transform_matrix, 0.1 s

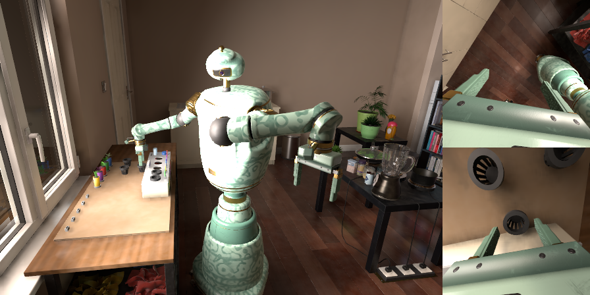R 245 -641 81, 0 -1 -100, -51 -86 0, 74. L 212 580 392, 0 0 -100, 0 -100 0, 110. Base. Camera 878 970 772, -59 -73 -33, -78 62 1
right matrix: 0.862 -0.508 0.001 0.245 -0.508 -0.862 -0.006 -0.641 0.004 0.005 -1.000 0.081; gripper: 0.074
left matrix: 1.000 0.000 -0.002 0.212 0.000 -1.000 0.003 0.580 -0.002 -0.003 -1.000 0.392; gripper: 0.110
base: 0.000 0.000 0.000

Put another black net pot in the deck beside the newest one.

right matrix: 0.861 -0.508 -0.005 0.246 -0.508 -0.861 -0.005 -0.642 -0.001 0.007 -1.000 0.064; gripper: 0.070
left matrix: 1.000 0.000 -0.003 0.212 0.000 -1.000 0.003 0.580 -0.003 -0.003 -1.000 0.392
